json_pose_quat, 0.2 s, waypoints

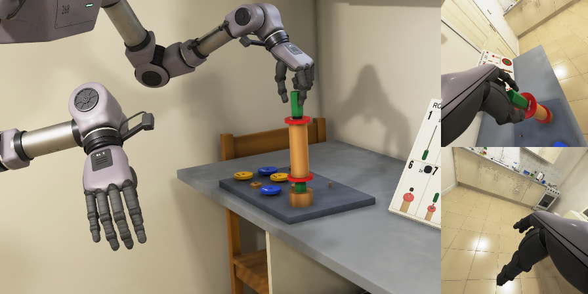R 307 -393 228, 24 -2 -97, 28 -96 9, 96, tips 15 -12 123, 26 105 124, 5 106 125, -16 106 122, -40 102 103. L 476 347 294, 0 1 -100, -84 54 0, 27, tips 14 -17 124, 23 -74 126, 5 -44 74, -11 -40 66, -27 -38 59. Base. Camera 702 -1442 623, -22 95 -24, 97 21 -7
{"right": {"position": [0.307, -0.393, 0.228], "rotation": [0.027, 0.982, 0.145, 0.117], "gripper": 0.096, "thumb": [0.015, -0.012, 0.123], "index": [0.026, 0.105, 0.124], "middle": [0.005, 0.106, 0.125], "ring": [-0.016, 0.106, 0.122], "little": [-0.040, 0.102, 0.103]}, "left": {"position": [0.476, 0.347, 0.294], "rotation": [0.002, -0.477, 0.879, 0.003], "gripper": 0.027, "thumb": [0.014, -0.017, 0.124], "index": [0.023, -0.074, 0.126], "middle": [0.005, -0.044, 0.074], "ring": [-0.011, -0.040, 0.066], "little": [-0.027, -0.038, 0.059]}, "base": [0.000, 0.000, 0.000]}

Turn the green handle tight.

{"right": {"position": [0.307, -0.393, 0.229]}, "left": {"position": [0.483, 0.354, 0.294], "rotation": [0.002, -0.489, 0.872, 0.003], "gripper": 0.025, "thumb": [0.015, -0.018, 0.124], "index": [0.023, -0.074, 0.125], "middle": [0.005, -0.044, 0.073]}}
